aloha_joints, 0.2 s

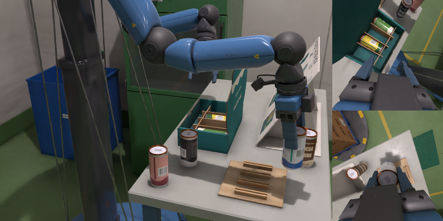R joints 5 27 74 3 -91 9, 634 -256 1007, 18 3 -98, -23 -97 -7, 51. L joints -9 -21 126 30 -96 -53, 312 69 1015, 5 -51 -86, -93 -34 15, 74. Torso joints 845. Base. Camera 626 -1092 1447, -33 85 -42, 94 35 -2
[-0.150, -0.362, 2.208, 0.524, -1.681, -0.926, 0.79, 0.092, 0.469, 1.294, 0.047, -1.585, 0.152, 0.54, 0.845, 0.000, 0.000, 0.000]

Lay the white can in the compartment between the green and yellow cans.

[-0.260, -0.345, 2.239, 0.465, -1.625, -0.919, 0.79, 0.145, 0.331, 1.546, 0.142, -1.713, 0.098, 0.48, 0.845, 0.000, 0.000, 0.000]
